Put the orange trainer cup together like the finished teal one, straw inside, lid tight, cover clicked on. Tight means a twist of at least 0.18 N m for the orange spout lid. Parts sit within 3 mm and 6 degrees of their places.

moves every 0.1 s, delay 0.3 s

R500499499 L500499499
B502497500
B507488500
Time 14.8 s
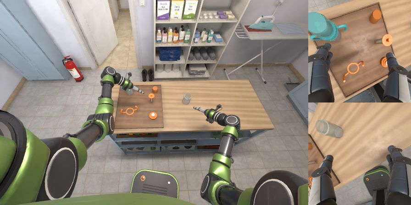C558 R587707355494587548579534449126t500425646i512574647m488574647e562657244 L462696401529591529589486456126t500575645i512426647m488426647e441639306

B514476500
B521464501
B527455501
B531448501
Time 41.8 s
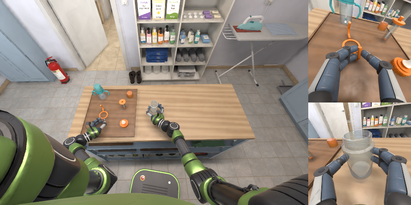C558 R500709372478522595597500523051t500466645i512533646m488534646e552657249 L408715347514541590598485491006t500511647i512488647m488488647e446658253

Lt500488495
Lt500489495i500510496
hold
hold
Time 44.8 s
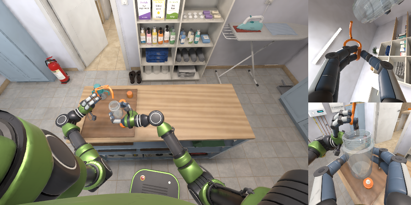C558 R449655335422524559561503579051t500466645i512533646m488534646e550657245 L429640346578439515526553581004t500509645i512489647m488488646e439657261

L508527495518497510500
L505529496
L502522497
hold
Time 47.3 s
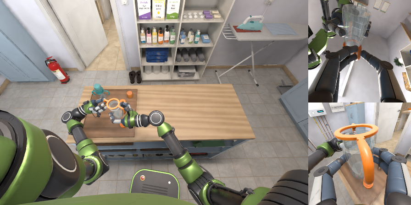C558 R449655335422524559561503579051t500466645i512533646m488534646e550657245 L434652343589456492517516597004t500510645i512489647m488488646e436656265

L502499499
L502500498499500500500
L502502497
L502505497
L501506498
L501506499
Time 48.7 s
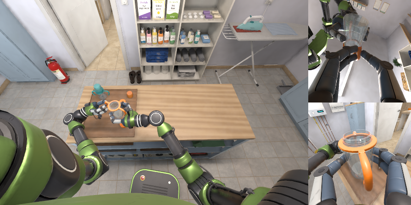C558 R449655335422524559561503579051t500466645i512533646m488534646e550657245 L435656342589455492517518597004t500510645i512489647m488488646e436656265

L500499499t500496499i500504499m500504499
L499500499t500500499i500499500m500499500
L498501499t500501500i500498500m500498500
L493503499t500503500i500497500m500497500
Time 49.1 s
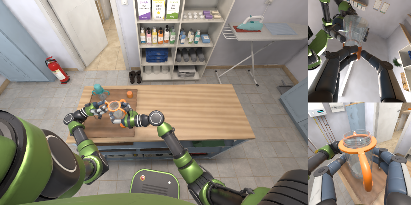C558 R449655335422524559561503579051t500466645i512533646m488534646e550657245 L435657342589455492517518597005t500510646i512489647m488488646e436656265

R501499499 L488506500t500504500i500497500m500496500
R502502501 L483510504498499502500t500511500i500491500m500491500
R504507505500501500500 L481514508494499505500t500513500i500489500m500489500
R508515510500502500500 L483518514487497512500m500493500
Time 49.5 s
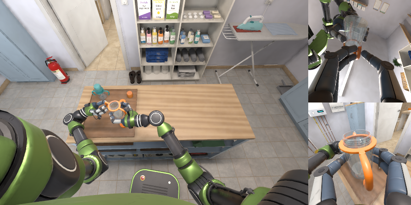C558 R449655335422524559561503579051t500466645i512533646m488534646e550657245 L432658342589455492517518597011t500513646i512486647m488485646e434656267

R512523516501504500500 L489520520479495519500
R516532522501505500500 L499521526470489529500
R520539527501506500500 L508521531464485538500
R522543530501507500500 L515519533463481543500
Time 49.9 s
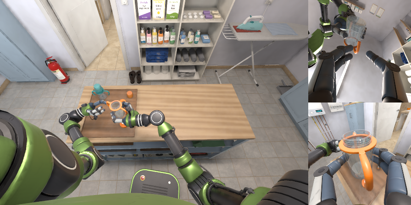C558 R451660338424523560562503578051t500466645i512533646m488534646e551657245 L427664347594465500512532594033t500526646i512476647m488476646e430654270

R523545532501507500500 L517518534465479543500
R522545532501507500500 L518518533469478542500
R522546532501507500500 L518519532472478540500
R521545532501507500500 L518520529475477539500
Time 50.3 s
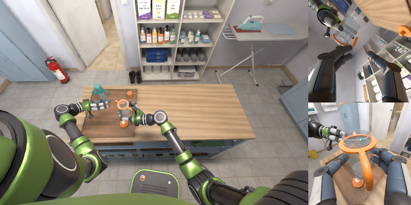C558 R458674349428522566568502573051t500466645i512533646m488534646e550657249 L430673359596516524472565571034t500526646i512475647m488476646e436656266

R521546532501507500500 L518519526478476538500
R522544532501507500500 L519517523482476537500
R522544531501507499500 L519515520485476536500
R521542529501507499500 L518514517488478533500
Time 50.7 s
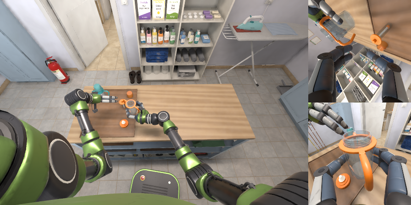C558 R464688359433521571573501569051t500466645i512533646m488534646e549656253 L435680369573560533432561541034t500526646i512475647m488476646e440656267

R519539527501506499500 L515512513491481528500
R515532523500505500500 L509507508495488519500
R512524517500504500500
R507514509
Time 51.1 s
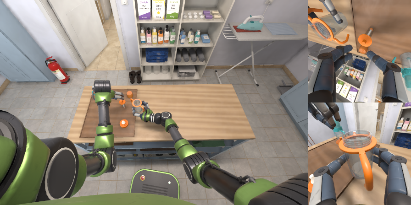C558 R472706371439520577579500562051t500466645i512533646m488534646e545651269 L441687377528590534404528506034t500526646i512475647m488476646e446655274

R503506503500502499500
hold
L501499498
hold
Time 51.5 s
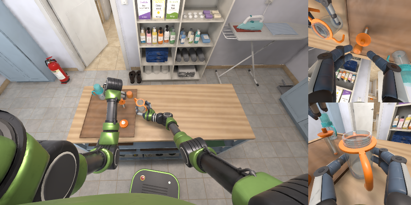C558 R475712376442520579581500559051t500466645i512533646m488534646e542645279 L441688378519592533402520501034t500526646i512475647m488476646e448655275

L501500500t500495500i500505500m500504501
L501506500i500506500m500504501
L501512500t500494500i500506500m500505500
L501518500500499500500t500494500i500506500m500506500
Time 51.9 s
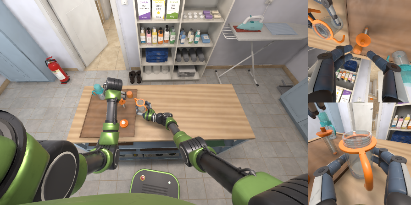C558 R475712377443520580581499558051t500466645i512533646m488534646e542645279 L441688378519592533402520501032t500525646i512476647m488476647e448655275

L502519500t500494500i500506500m500506500
L502517500t500494500i500506500m500506500
L502512500t500494500i500506500m500506500
Ri500480495m500479495 L501507500t500494500i500506500m500506500
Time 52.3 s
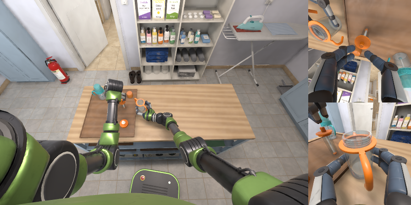C558 R475712376443520580581499558051t500466645i512533646m488534646e542645279 L442693378519592533402520500018t500518646i512483647m488483647e448655275

Lt500494500i500506500m500506500
Lt500500499i500501499m500506499
Lt500501499m500507499
Lt500494497i500507497m500503498
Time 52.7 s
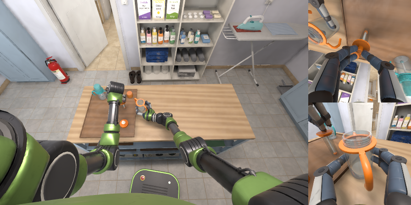C558 R475712376443520580581499558051t500466645i512533646m488534646e542645279 L442697379519592533402520500006t500512646i512488648m488489647e448655274

Lt500488496i500511496m500505497
Lt500485494i500513495m500507496
Lt500487495i500514495
R501499498 Lt500489495i500515494
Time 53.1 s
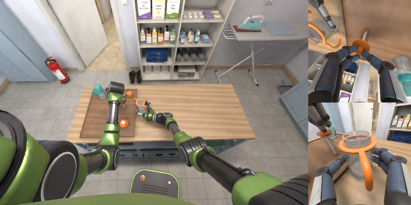C558 R475712376443520580581499558051t500466645i512533646m488534646e542645279 L442697379519592533402520500002t500510645i512488647m488495645e448655274

Li500516494m500502499
Lt500490496
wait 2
L501486499
L501472499
L501454499
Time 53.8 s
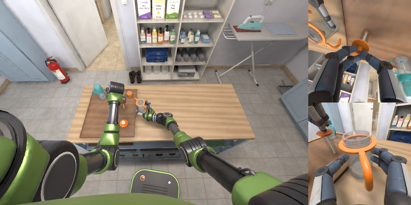C558 R475712376443520580581499558051t500466645i512533646m488534646e542645279 L442697379519592533402520500000t500509645i512487648m488499643e448655274

L500445499
L501439499
L505440499500502500500
L523451498500507500500
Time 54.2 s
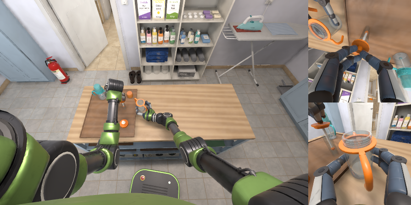C558 R475712376443520580581499558051t500466645i512533646m488534646e542645279 L442687378519592533402520500000t500509645i512487648m488499643e448654277

L543464497499512500500
L561477496499517500500
L567485497500519500500
L565497497500518499500
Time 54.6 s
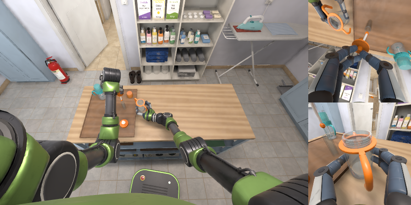C558 R476712376443520580581499558051t500466645i512533646m488534646e542645279 L446668378520592533402520504000t500509645i512487648m488499643e450652283

L557509497500516499500
L538526497500511499500
L519540498
L505550498
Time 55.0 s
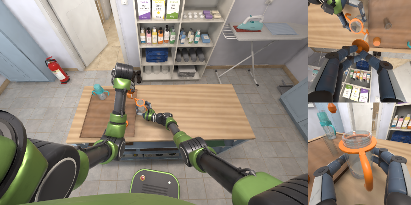C558 R475712376443520580581500558051t500466645i512533646m488534646e542645279 L468664378527592527405520525000t500508645i512487648m488499643e455651284

L500551498
L499545498
L500536498
L500522499
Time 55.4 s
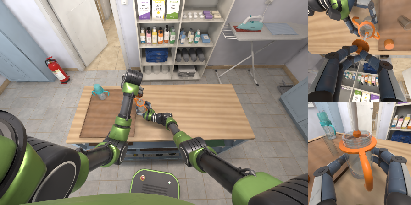C558 R475712376443520580581500558051t500466645i512533646m488534646e542645279 L475675377529592525407520531000t500508645i512487648m488499643e455653280

hold
hold
hold
Li500517493
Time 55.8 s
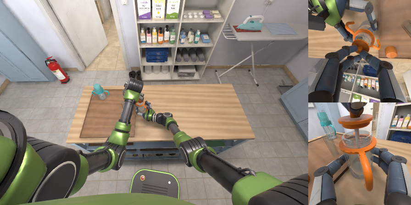C558 R475712376443520580581499558051t500466645i512533646m488534646e542645279 L475690377529592525407521531000t500508645i512487648m488499643e454654276

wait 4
L499501499497500497500
L498503499494500494500
L498505499494500494500
L499507498
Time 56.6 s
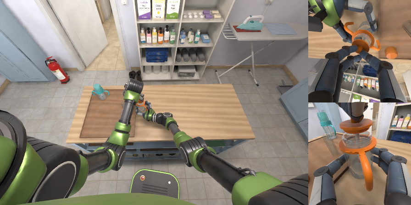C558 R475712376443520580581499558051t500466645i512533646m488534646e542645279 L475690377530592525407521531000t500508645i512487648m488499643e454654276

L500507498
L501505499
hold
hold
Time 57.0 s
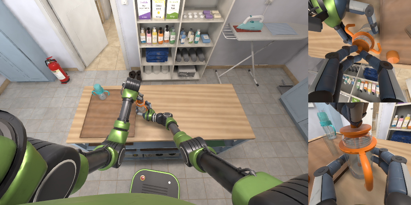C558 R475712376443520580581499558051t500466645i512533646m488534646e542645279 L474692377535592520409528530000t500508645i512487648m488499643e453654278

hold
Lt500493497i500513494
L500498498t500498499i500505499m500501500
L500497498t500501500i500499500m500499500
L500494498t500502500i500498500m500498500
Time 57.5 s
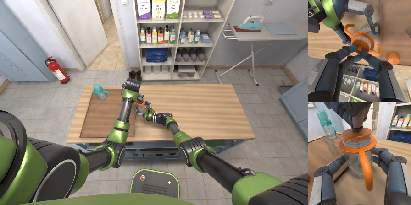C558 R475712376443520580581499558051t500466645i512533646m488534646e542645279 L474693377535592520409528530000t500509645i512487648m488499643e453654278

L497486496499499501500t500503500i500497500m500496500
R502498499 L491479491498497503500t500504499i500496499m500495500
R512498503501503500500 L478485475495493508500t500512500i500490499m500484502
R526498507503506500500 L466499458491489513500t500519501i500483499m500478503
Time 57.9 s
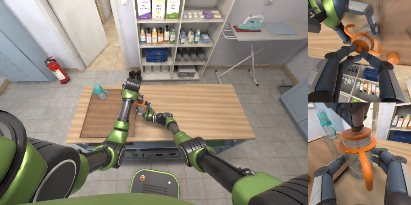C558 R475712376443520580581499558051t500466645i512533646m488534646e542645279 L474692377535592520409528530003t500511645i512485648m488498643e453654278

R543498513505511499500 L458518446489486515500t500525501i500478500m500471503
R555498517506514499500 L456529444488486516500t500527500i500475499m500472502
R563498520507517499500 L455537447488487515500t500528499i500474499m500468500
R565498521507517499500 L457539453488488514500t500526499i500474499m500470499
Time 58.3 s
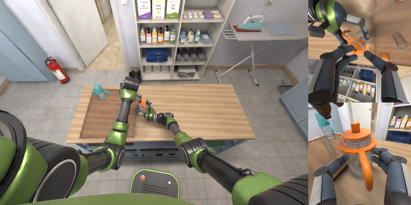C558 R481712378446519582583498555051t500466645i512533646m488534646e545647277 L466689368524596516404520520032t500526646i512472647m488480646e452655272

R565498521507518499500 L466534461490490511500t500518500i500483500
R561498521507517499500 L477527471493493508500
R550499516506514499500 L488515482496496504500
R538499512505510499500 Lm500498500
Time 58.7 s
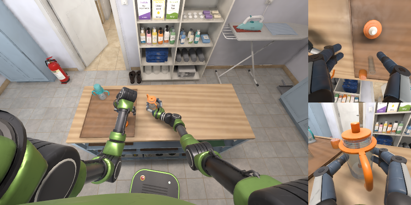C558 R502712386463513592592494538051t500466645i512533646m488534646e550648276 L450701351505600505400505503099t500559645i512441647m488444647e449657262

R522499506503506499500
hold
hold
R500498499
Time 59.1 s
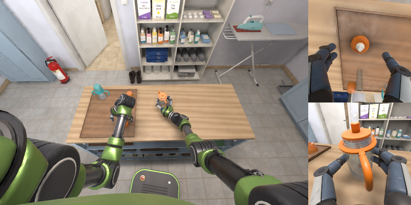C558 R519711392478506597597490523051t500466645i512533646m488534646e553647279 L445707344500600500400500498111t500565646i512436647m488437646e449657260

hold
L500500499t500496500i500503500m500505500
L500506499t500489500i500511500m500513500
L499514499t500489500
L499522499500501501500t500489500i500511500m500512500
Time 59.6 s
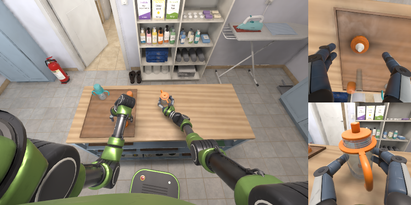C558 R521711392479506598597490521051t500466645i512533646m488534646e554647279 L445707344500600500400500497111t500565646i512436647m488436646e449657260

L499526499t500489500i500511500m500513500
L500526499t500489500i500511500m500513500
L500523499501500500500t500489500i500511500m500512500
L500518500t500489500i500511500m500512500
